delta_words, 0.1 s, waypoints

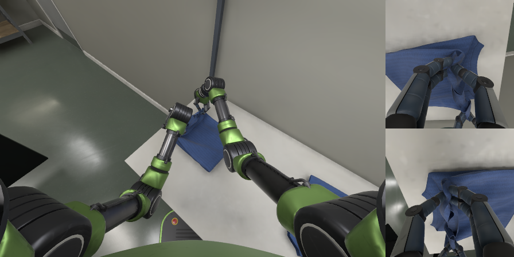R 54 732 591, 5 100 -4, 79 -6 -61, 2, tips 0 -14 146, 12 6 147, -12 5 147. L -69 731 442, 6 100 -5, -49 7 87, 0, tips 0 11 144, 12 -2 146, -12 -1 146. Base. Head 0 57. Camera 1622, 0 84 54, 100 0 0

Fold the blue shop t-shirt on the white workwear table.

R left 15 down 36 away 16 tipnear 4 cw 1 tipright 4 close 2t500531483i500477487m500477487 L left 16 down 36 away 16 tipnear 5 tipright 6t500474485i500520488m500520488 B500500500 E498500
